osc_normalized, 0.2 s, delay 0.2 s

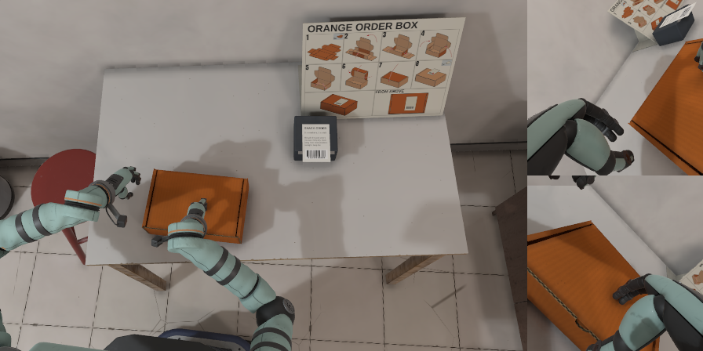R 476 -26 94, -10 0 -99, 99 0 -10, 67, tips 13 1 105, 18 80 105, 4 82 105. L 536 144 154, 7 -5 -100, -97 23 -8, 23, tips 13 -22 104, 18 -57 105, 3 -58 105. Base. Camera 186 -262 1326, 34 6 -94, 12 -99 -3

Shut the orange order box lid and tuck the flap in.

[-0.001, 0.003, 0.000, 0.000, 0.000, 0.000, -0.62, 0.000, 0.000, 0.000, 0.000, 0.000, 0.000, 0.000, 0.000, 0.000, 0.001, 0.002, 0.001, 0.000, 0.000, 0.000, 0.31, 0.000, 0.000, 0.000, 0.000, 0.000, 0.000, 0.000, 0.000, 0.000, 0.000, 0.000, 0.000]
